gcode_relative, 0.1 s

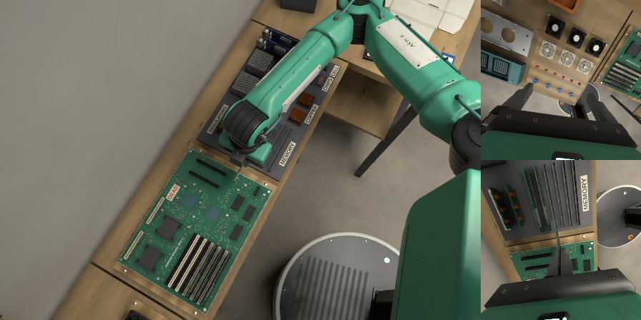R 483 -227 74, 0 0 -100, -98 22 0, 2. L 511 333 224, 0 0 -100, 0 -100 0, 110. Base. Camera 399 97 981, 10 -33 -94, -96 -27 0

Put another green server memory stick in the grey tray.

T1 G91 G1 X-4.4 Y-22.9 Z-1.4 A0.0 B0.0 C0.0 S0.3
T2 G91 G1 X0.0 Y-0.3 Z0.1
